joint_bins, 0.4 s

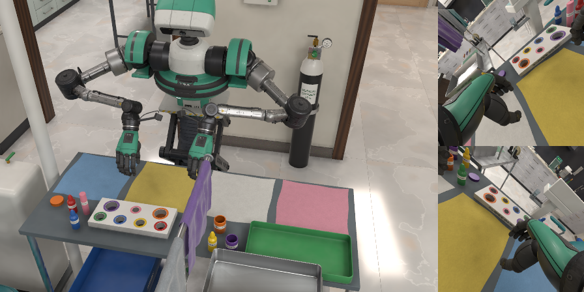R joints 68 57 -75 132 37 -78 72, 433 -117 88, 1 3 -100, 100 8 1, 57, tips 15 12 124, 21 83 125, 4 85 125, -12 84 122, -28 86 109. L joints 61 55 -64 133 40 -84 67, 433 116 113, 0 -3 -100, -100 9 0, 53, tips 15 -15 124, 21 -81 125, 4 -85 125, -12 -84 122, -28 -86 109. Torso joints 257. Base. Camera 1620 430 1115, -79 -15 -59, -20 98 1

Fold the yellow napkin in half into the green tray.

120 128 113 128 109 136 138 154 128 127 128 128 128 129 128 127 128 128 127 128 128 128 128 113 115 112 121 98 134 138 152 128 132 128 128 126 128 128 130 128 128 128 128 128 128 128 128 128 128 128
